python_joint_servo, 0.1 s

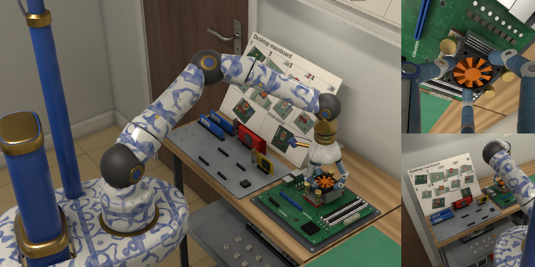R joints -27 58 -59 81 51 68 -51, 606 -63 69, 2 -1 -100, 97 24 2, 55, tips 0 -27 144, 34 19 146, -35 19 146. Torso joints 537. Base. Camera -156 -1246 1212, 27 77 -57, 94 -35 -4
arm.servo_j([-0.474, 1.005, -1.027, 1.421, 0.888, 1.184, -0.896])
arm.gripper.move(0.055)
arm.move_thumb(0.000, -0.027, 0.144)
arm.move_index(0.034, 0.019, 0.146)
arm.move_middle(-0.035, 0.019, 0.146)
torso.move(0.537)
base.move(0.000, 0.000, 0.000)

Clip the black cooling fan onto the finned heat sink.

arm.servo_j([-0.474, 1.006, -1.026, 1.421, 0.889, 1.181, -0.895])
arm.gripper.move(0.041)
arm.move_thumb(0.000, -0.025, 0.144)
arm.move_index(0.031, 0.017, 0.145)
arm.move_middle(-0.032, 0.017, 0.146)
